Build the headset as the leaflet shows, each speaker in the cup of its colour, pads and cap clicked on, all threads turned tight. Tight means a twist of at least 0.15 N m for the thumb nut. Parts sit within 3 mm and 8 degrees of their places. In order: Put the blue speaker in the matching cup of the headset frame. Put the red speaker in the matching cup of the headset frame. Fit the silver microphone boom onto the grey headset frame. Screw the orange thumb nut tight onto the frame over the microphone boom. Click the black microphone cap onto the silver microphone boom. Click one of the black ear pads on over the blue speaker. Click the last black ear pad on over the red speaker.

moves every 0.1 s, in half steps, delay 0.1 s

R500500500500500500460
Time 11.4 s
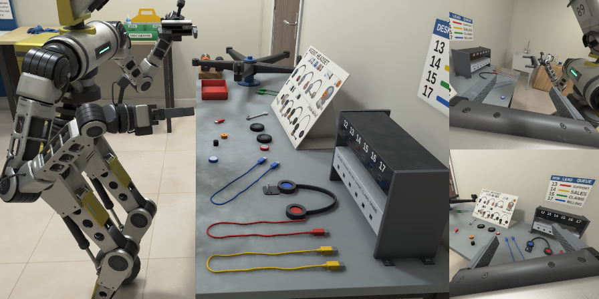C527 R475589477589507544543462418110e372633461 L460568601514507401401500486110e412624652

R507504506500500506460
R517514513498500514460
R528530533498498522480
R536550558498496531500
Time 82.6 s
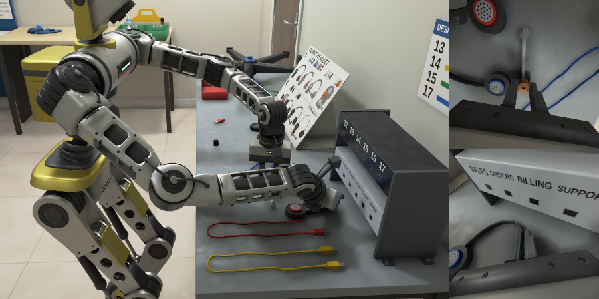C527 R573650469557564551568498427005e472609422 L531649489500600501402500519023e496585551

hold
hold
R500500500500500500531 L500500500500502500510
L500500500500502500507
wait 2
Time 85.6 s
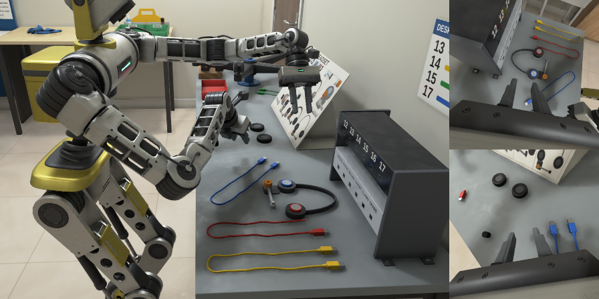C527 R512636539533578553585500447036e473615444 L555603512508582443401501488030e494577583

R430504580495490505500
R435510575495492505500
R448518560497492503500
R467526537498494501500e501492527
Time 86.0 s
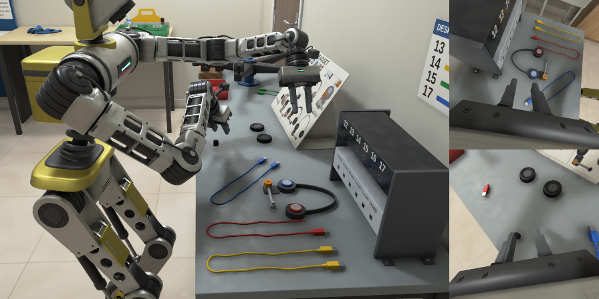C527 R497637557528581552588500453036e473615460 L555603512508582443401501488030e494577583

R483524516498496501500e508486508
Re508492502
R499502502
hold
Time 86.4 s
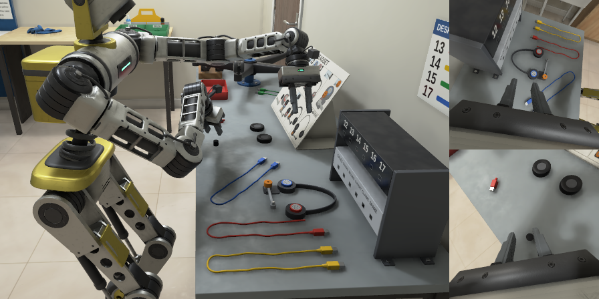C527 R492641562526582551590500455036e473613464 L555603512508582443401501488030e494577583

hold
hold
R505508497
R511516497
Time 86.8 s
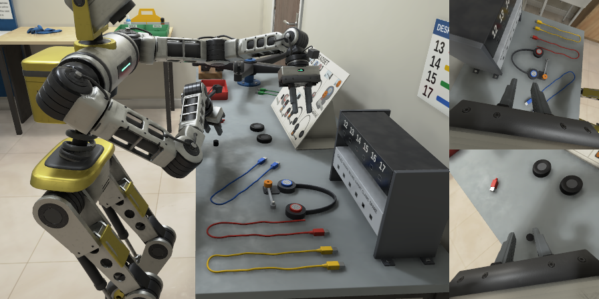C527 R492641562525582551590500456036e473613464 L555603512508582443401501488030e494577583

R511528497
R507534498
R502530499
R502522499
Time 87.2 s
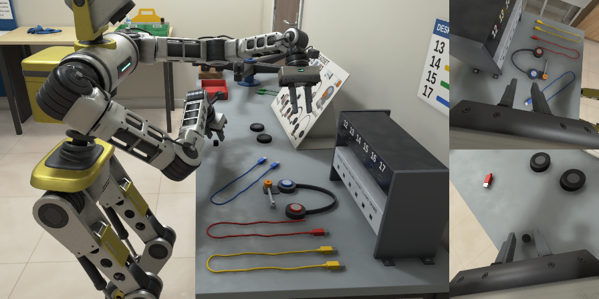C527 R494647561525582551590500456036e472614463 L555603512508582443401501488030e494577583

R501512498
R500504500
hold
hold
R500500500
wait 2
R500500500500500500464 L500500500499500502504
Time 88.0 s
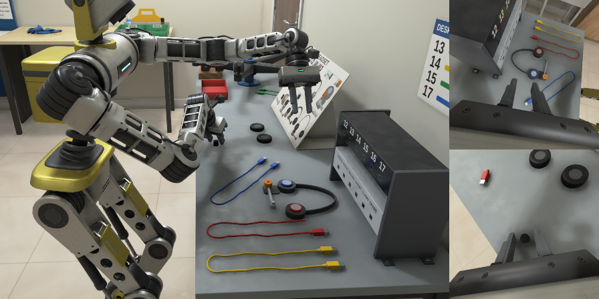C527 R494649561525582551590500456036e472615462 L555603512508582443401501488030e494577583

hold
hold
hold
R494494500502504501500 L507494498500494500500
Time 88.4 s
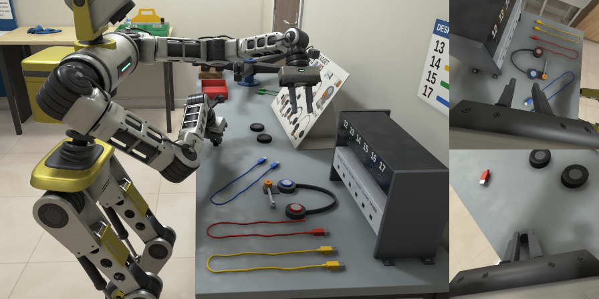C527 R494649561525582551590500456017e472615462 L555603512507582443401500488034e494577583

R484486504504512499500 L517482492500486500500
R480476497507520496500 L524468480502478501500
R480466484511526491500e500502484 L527458464502470501500
R486460467513532489500e512490470 L524458457502464501500
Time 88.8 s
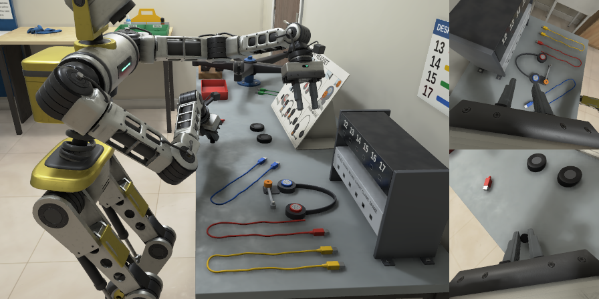C527 R491646561533579552584500446017e470617462 L559598509514582445403500476034e495574581

R491458456515532490500e520482466 L520466458502464501500
R496460447513532489500e531466463 L514478464500464500500
R500460440512534487500e553432465 L510488472499462498500
R508460427510534488500e561406467 L506496479497462497500
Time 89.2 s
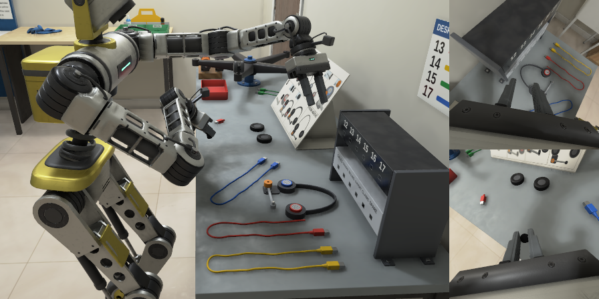C527 R489637551552570550569500428017e474613455 L563592501528583451413500450034e497569574

R516462413509534490500e551406460 L504502485495462496500
R523464403506532493500e537416450 L501510488495462496500
R529470396501526496500e518440434 L500516492495464496500
R535478396498520501500e503464416 L499520496493464494500
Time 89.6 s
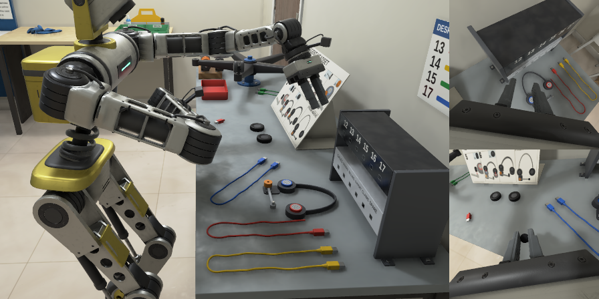C527 R493628532567563540550501414017e485594446 L564593497544580459431501428034e497568574

R539486397496514507500e490472402 L496522499494462492500
R543492398495510511500e480468393 L496526501494462492500
R547498399494506513500e469462394 L495528503496464493500
R548504401492502514500 L495532505496464493500
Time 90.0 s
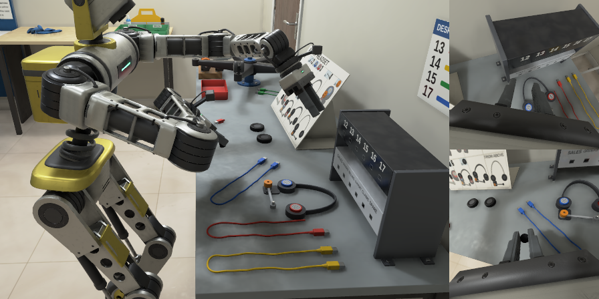C527 R501625509567567531542501409017e484587425 L563598497558575469453500412034e496571576

R550506404491500516500 L492534506496464491500
R552508404491500518500 L492538508496464491500
R552512404493500519500 L492544508497464489500
R552514404494502515500 L491552510497464487500
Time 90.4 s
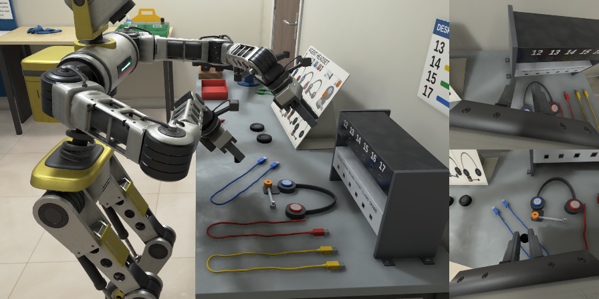C527 R512627488558577526541500409017e474579404 L562605499570570485478500402034e497575574

R552518404494506513500 L489564511498466485500
R551526413495514509500 L490574506497480487500
R547536428497522503500 L498580499499500489500
R536542454500522500500 L505572491500520494500
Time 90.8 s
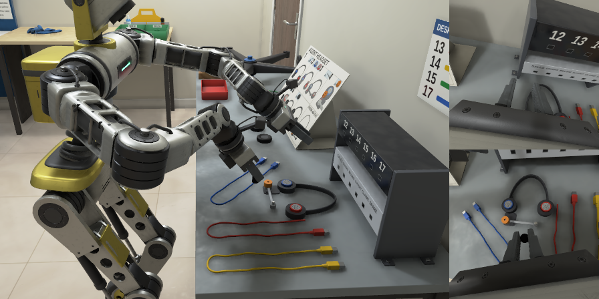C527 R523632468553583520535501406017e464576393 L560620500578562497497500400034e496583571

R521540483501518498500 L508552486501532498500
R512528501501512498500 L509536484499536502500
L509530482499538504500
L512528480499538502500
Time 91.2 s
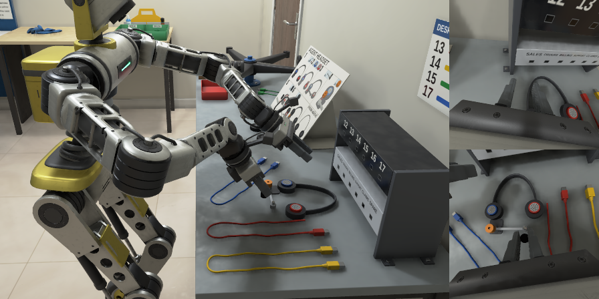C527 R528639465555582514523501403017e464580394 L561631497576562479474500404034e494588575

L512528478501538502500e502488507
L512534478503536505500e505486497
L515538477501534504500
L515542477499526502500
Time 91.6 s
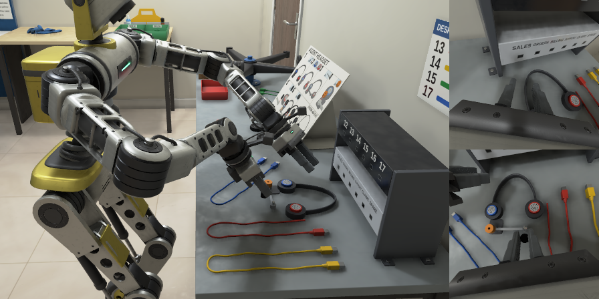C527 R528639465555582514523501403017e464581394 L564638492566564460448500414034e494587576

L516538481500514500500
L510528486500506500500
hold
L500502500
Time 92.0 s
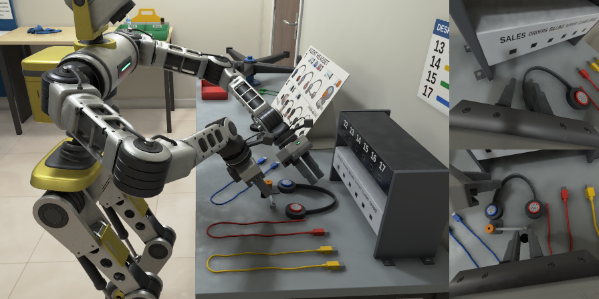C527 R528639465555582514524501403017e464581394 L567645489561564454440500420034e494589572

hold
hold
L505504495502500499500
L513510491
L519518484502500499500
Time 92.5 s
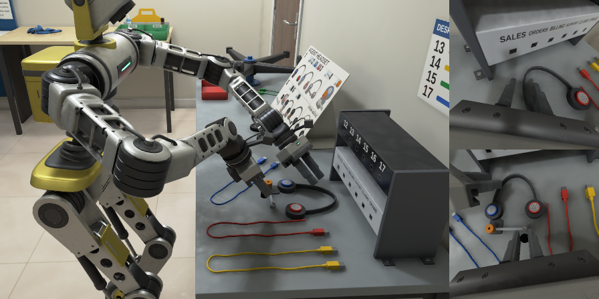C527 R528639465555582514524501403017e465581394 L567645489561564454440500420034e494589571

L521520485
L516518486501500498500
L513514491
hold
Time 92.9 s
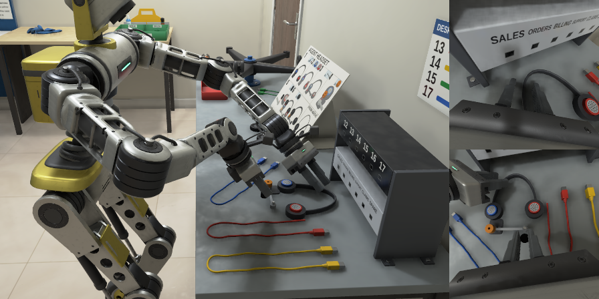C527 R528639465555582514524501403017e465581394 L571649486562564455440502420034e495591564

L502502499
L500500500
hold
L500500500500500500466
hold
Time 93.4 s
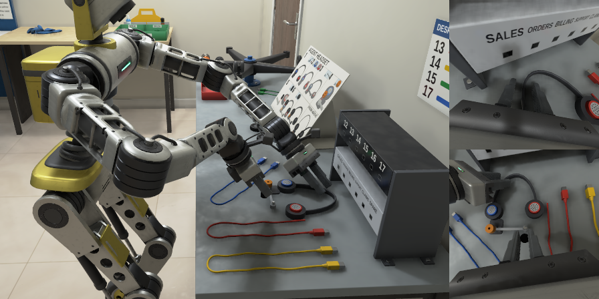C527 R528639465555582514524501403017e465581394 L572650485562564455440502420034e494591562

hold
hold
hold
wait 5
R515504504498500499500
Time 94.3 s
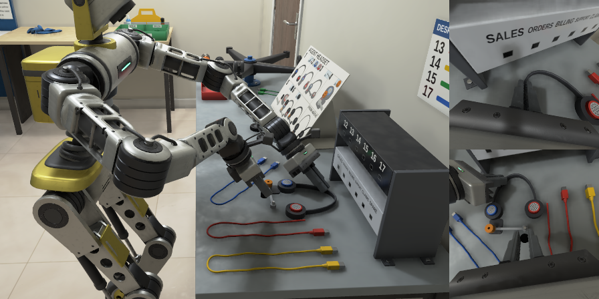C527 R528639465555582514524501403017e464581394 L572650485562564455440502420005e494591562

R531508509
R531510509
R523512506
R513512504
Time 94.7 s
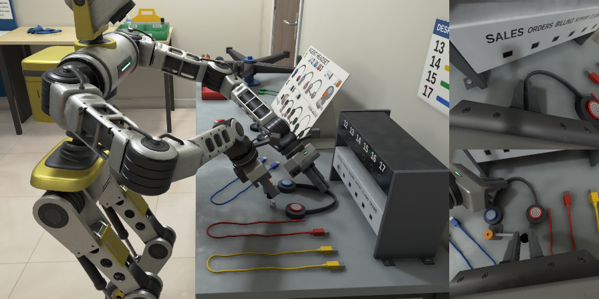C527 R532640466555582513524500403017e467581397 L572650485562564455440502420005e494591562

R506512502
R502510499
R500510500
R498510499498500499500
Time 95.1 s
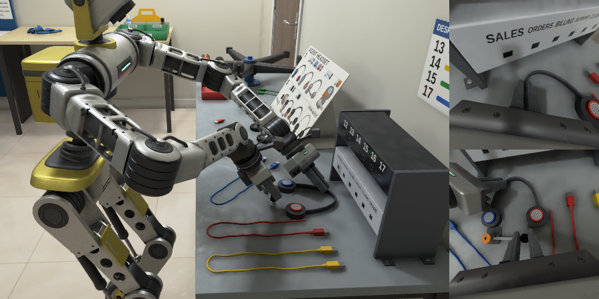C527 R534643467556582513524500403017e468583398 L572650485562564455440502420005e494591562

R498510499
R500510500
R500512500
hold
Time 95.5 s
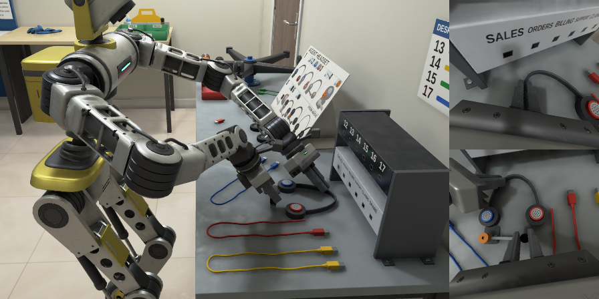C527 R534645467556582513524499403017e468584399 L572650485562564455440502420005e494591562

hold
hold
R500514500
R498524499
R496532499e501508504
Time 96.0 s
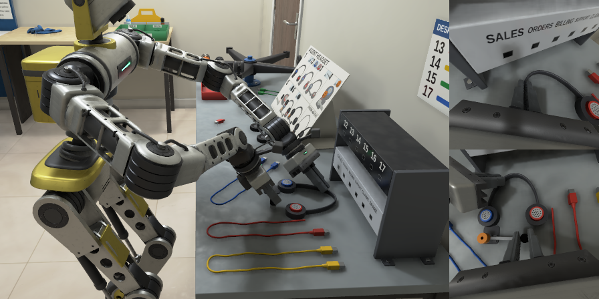C527 R534646467556582513524499403017e468585399 L572650485563564455440503420005e494591562

R496540499
R496544499
R496548499
R496548499
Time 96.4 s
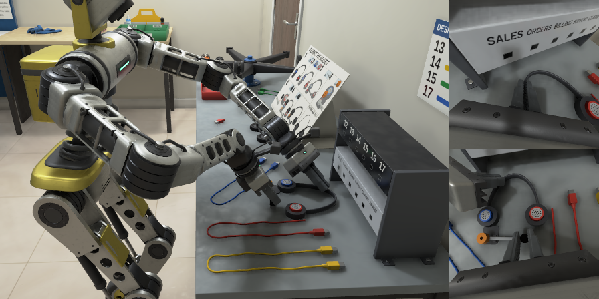C527 R534646467559580513524499403017e468585399 L572649485563563455440503420005e494591562

hold
hold
hold
R496520499
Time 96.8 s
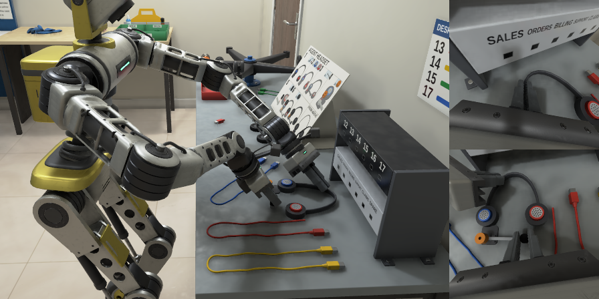C527 R535647467558580514524499403016e468585399 L572649485563563455440503420005e494591562

R498504499
R498494499
R498486499499500502500
R500486500
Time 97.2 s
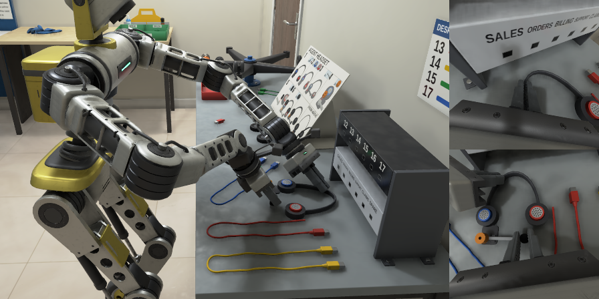C527 R534647467556582513524499403016e468585399 L572650485562564455440502420005e494591562

hold
hold
hold
hold
R500506500
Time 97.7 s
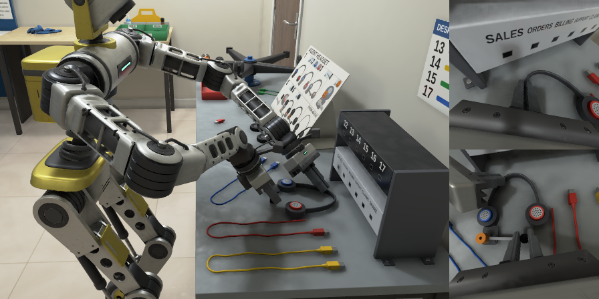C527 R534646467556582513524499403016e468584399 L572650485562564455440502420005e494591562

R500514500
R498512499
hold
hold
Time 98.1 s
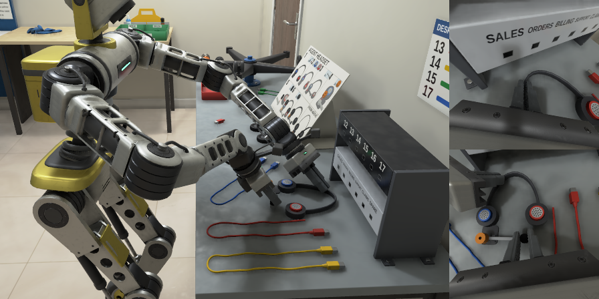C527 R535647467556581513524499403016e468585399 L572650485563564455440503420005e494591562

hold
R498502499499500502514 L500500500499500502540
L500500500499500502540
L500500500500500500540
L498500499500500500535
